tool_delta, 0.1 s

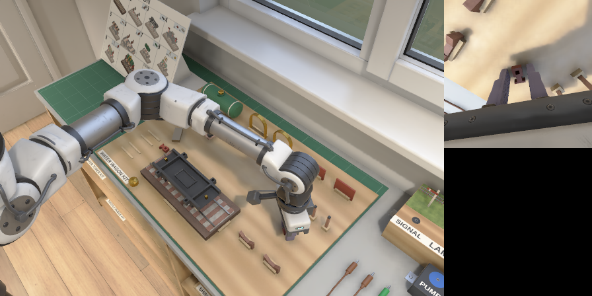R 119 794 429, 0 100 0, -16 0 99, 28. Base. Camera 817, -4 75 66, 100 5 0

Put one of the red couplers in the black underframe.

R500500500500500500483
